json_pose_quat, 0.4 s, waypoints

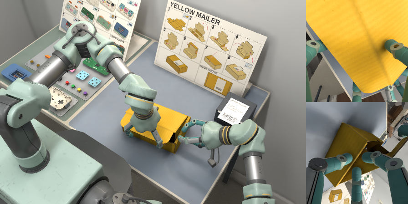R 452 -167 80, -15 82 -55, -11 54 84, 22, tips 0 -18 146, 17 9 147, -17 9 146. L 375 -66 110, 17 3 -98, 97 18 17, 104, tips 0 60 147, 52 -30 147, -52 -30 147. Base. Camera -108 -425 1015, 52 36 -78, 57 -82 0
{"right": {"position": [0.452, -0.167, 0.080], "rotation": [0.041, 0.083, -0.876, -0.474], "gripper": 0.022, "thumb": [0.000, -0.018, 0.146], "index": [0.017, 0.009, 0.147], "middle": [-0.017, 0.009, 0.146]}, "left": {"position": [0.375, -0.066, 0.110], "rotation": [0.057, 0.635, 0.768, 0.066], "gripper": 0.104, "thumb": [0.000, 0.060, 0.147], "index": [0.052, -0.030, 0.147], "middle": [-0.052, -0.030, 0.147]}, "base": [0.000, 0.000, 0.000]}

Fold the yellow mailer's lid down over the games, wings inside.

{"right": {"position": [0.451, -0.167, 0.079], "rotation": [0.042, 0.083, -0.876, -0.474], "gripper": 0.021, "middle": [-0.016, 0.009, 0.146]}, "left": {"position": [0.371, -0.067, 0.104], "rotation": [0.047, 0.637, 0.768, 0.057], "gripper": 0.102, "thumb": [0.000, 0.058, 0.147]}}
